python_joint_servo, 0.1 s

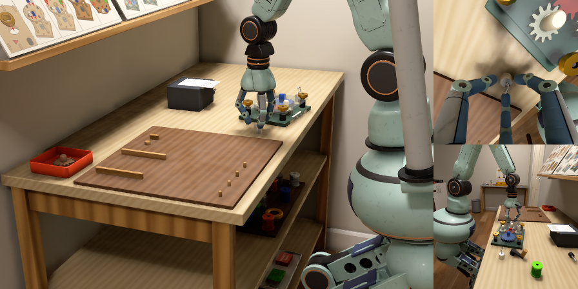R joints 16 7 131 5 31 160, 310 -95 36, 0 0 -100, -100 0 0, 36, tips 0 -26 146, 23 13 147, -23 13 146. Torso joints 155. Base. Camera -100 1387 554, 32 -88 -36, -94 -33 -1
arm.servo_j([0.278, 0.126, 2.292, 0.095, 0.537, 2.790])
arm.gripper.move(0.036)
arm.move_thumb(0.000, -0.026, 0.146)
arm.move_index(0.023, 0.013, 0.147)
arm.move_middle(-0.023, 0.013, 0.146)
torso.move(0.155)
base.move(0.000, 0.000, 0.000)

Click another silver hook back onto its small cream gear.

arm.servo_j([0.276, 0.163, 2.302, 0.104, 0.489, 2.784])
arm.move_index(0.023, 0.014, 0.146)
arm.move_middle(-0.023, 0.014, 0.146)
